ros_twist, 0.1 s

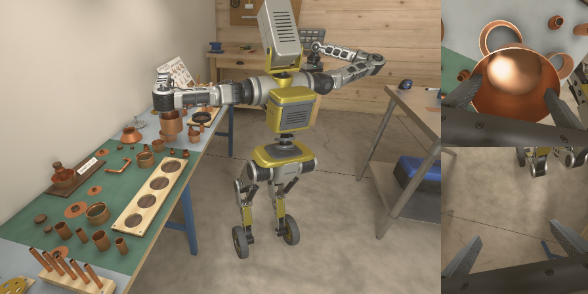R 262 -307 278, 0 0 -100, 0 100 0, 110. L 290 502 170, 0 0 -100, -28 -96 0, 100. Base. Camera -842 502 720, 80 -20 -57, -25 -97 -2

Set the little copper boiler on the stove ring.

right_twist: {linear: {x: 0.000, y: 0.000, z: 0.000}, angular: {x: 0.00, y: 0.00, z: 0.00}}
right_gripper: {position: 0.110}
left_twist: {linear: {x: 0.180, y: -0.164, z: -0.019}, angular: {x: 0.00, y: 0.00, z: 0.00}}
left_gripper: {position: 0.103}
cmd_vel: {linear: {x: 0.000, y: 0.000}, angular: {z: 0.00}}
